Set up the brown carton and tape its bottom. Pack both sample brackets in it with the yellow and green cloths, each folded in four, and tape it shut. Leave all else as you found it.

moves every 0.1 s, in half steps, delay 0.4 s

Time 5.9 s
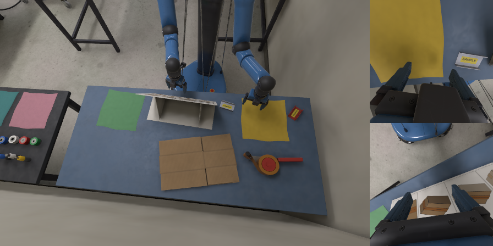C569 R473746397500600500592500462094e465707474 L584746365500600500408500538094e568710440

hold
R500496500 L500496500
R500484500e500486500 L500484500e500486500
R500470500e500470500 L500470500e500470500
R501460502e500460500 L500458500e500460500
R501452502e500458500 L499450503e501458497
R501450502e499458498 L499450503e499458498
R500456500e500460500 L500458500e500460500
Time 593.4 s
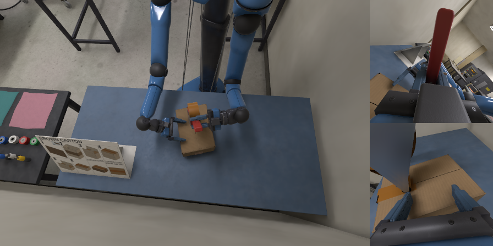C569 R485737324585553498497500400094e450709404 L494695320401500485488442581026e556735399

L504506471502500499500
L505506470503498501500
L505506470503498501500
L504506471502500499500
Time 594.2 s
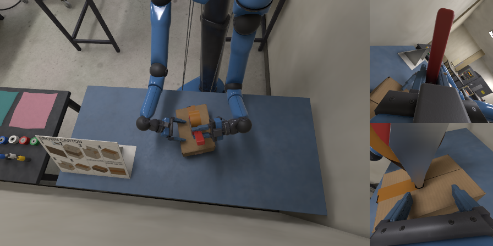C569 R485737324585553498497500400094e450709404 L496697309401500485489437576026e556732389

L504506471503500501500
L504508471503500501500
L504508473504500500500
L504506473
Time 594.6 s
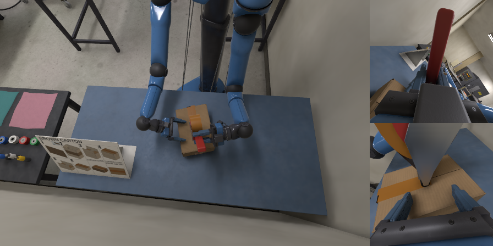C569 R485737324585553498497500400094e450709404 L497698302401500485489433574026e556731384

L504506471502498499500
L504508471503498501500
L504508473503500501500
L505506470502500499500
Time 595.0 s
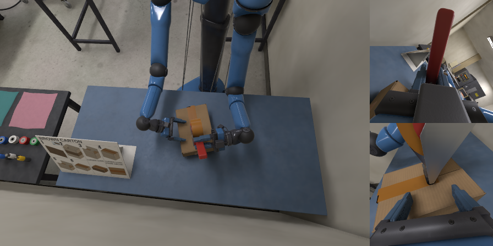C569 R485737324585553498497500400094e450709404 L498699297401500486490430571026e557729380

L505508470502500499500
L504508473503500501500
L504508473503500501500
L504508471502500499500
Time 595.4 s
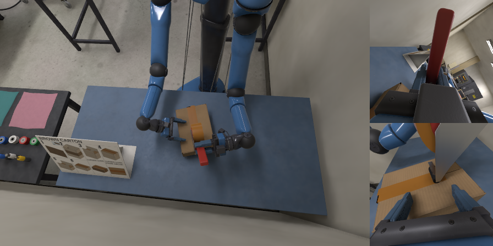C569 R485737324585553498497500400094e450709404 L499700291401500485490427568026e557727376

L504508471502500499500
L504508471503498501500
L504508471503498501500
L504508473503500501500
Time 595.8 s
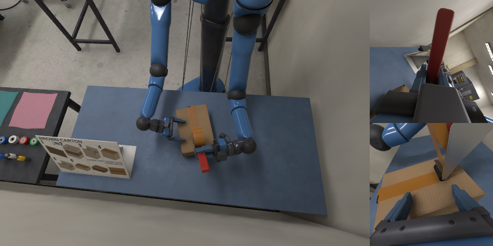C569 R485737324585553498497500400094e450709404 L500701286401500486491424565026e557724371

L504508473502500499500
L504508473504500498500
L504508473503500501500
L504510473503500501500
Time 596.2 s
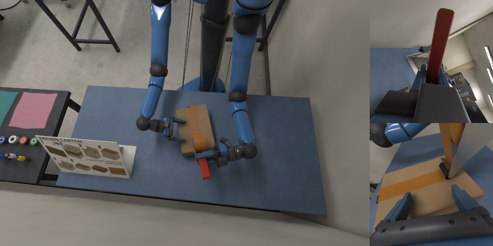C569 R485737324585553498497500400094e450709404 L500703280401500485491421561026e557721366

L503508474502500499500
L501508479502500499500
L501506484500498500500
L502504490
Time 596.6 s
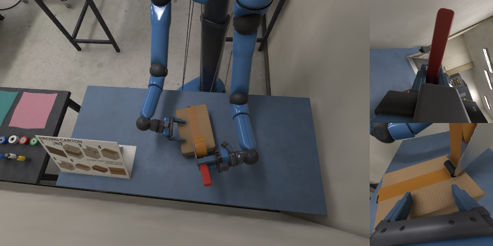C569 R485737324585553498497500400094e450709404 L501704274401500486492418557026e558718362

L501502493497500499500
hold
L499502498
hold
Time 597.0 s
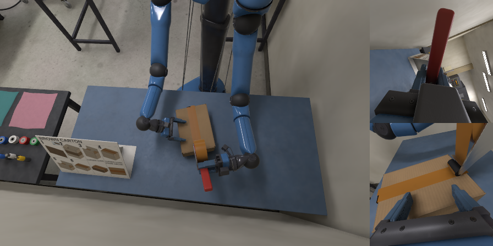C569 R485737324585553498497500400094e450709404 L502706270401500485492416554026e558715358

hold
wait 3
L500502496
L501504493
R500516500 L502504490497500499500
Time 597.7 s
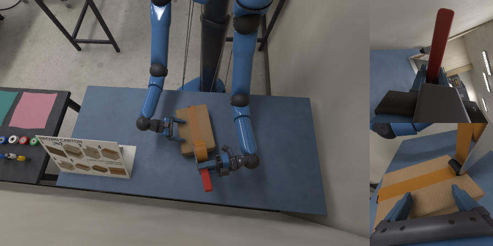C569 R485737324585553498497500400094e450709404 L502706270401500485492416554026e558714357

L501504488500500500500
R503516501502500504500 L500506487
R503516501 L502504486
L502504486
L502506486500500500500
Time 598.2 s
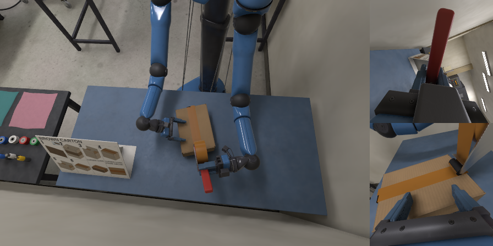C569 R485737324585553498497500400094e450709404 L502706269401500485492416554026e558713357

L501506488
L501506488
L502506486497500499500
L502508486
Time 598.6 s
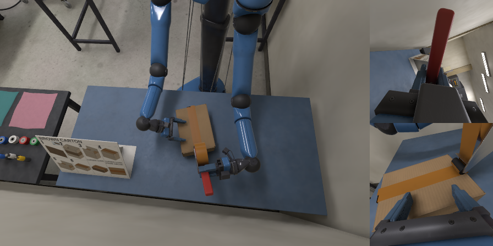C569 R485737324585553498497500400094e450709404 L502706266401500486492415552026e558711354

L501508488497498499500
L501510488497498499500
L501512488497500499500
L501512488496500497500
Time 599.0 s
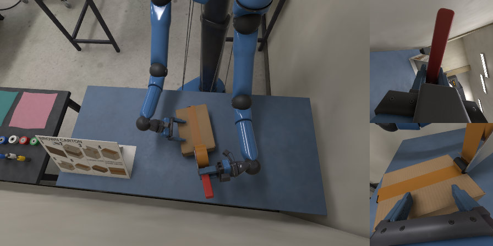C569 R485737324585553498497500400094e450709404 L503707264401500486493414551026e559709352

L500512491
L500514491495500498500
L500516491
L501516493495498498500
